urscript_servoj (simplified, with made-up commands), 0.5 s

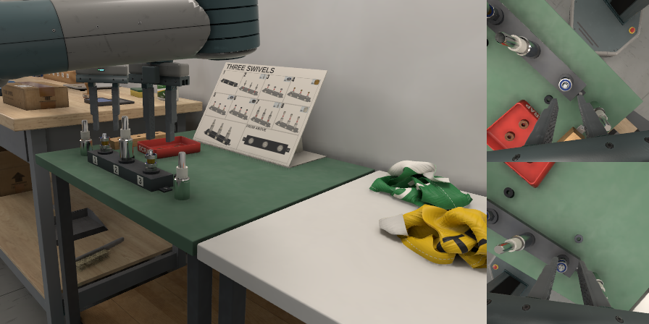R joints 99 35 -89 116 99 -92 -128, 523 -133 116, 0 0 -100, 49 -87 0, 40. L joints 106 33 -100 120 101 -82 141, 500 115 98, 0 0 -100, -83 56 0, 40. Torso joints 586. Base. Camera 47 -940 323, 65 71 -28, 74 -67 4
right: servoj([1.7254, 0.6141, -1.5560, 2.0251, 1.7247, -1.6074, -2.2357])
right: rq_move(175)
left: servoj([1.8438, 0.5733, -1.7484, 2.0870, 1.7551, -1.4360, 2.4579])
left: rq_move(175)
set_torso([0.586])
set_base([0.000, 0.000, 0.0000])

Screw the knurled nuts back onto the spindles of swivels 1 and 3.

right: servoj([1.6316, 0.5806, -1.6251, 1.8792, 1.6049, -1.5366, -2.4350])
left: servoj([1.7502, 0.5008, -1.7840, 1.9071, 1.6725, -1.3965, 2.2558])
set_base([0.000, 0.000, -0.0004])
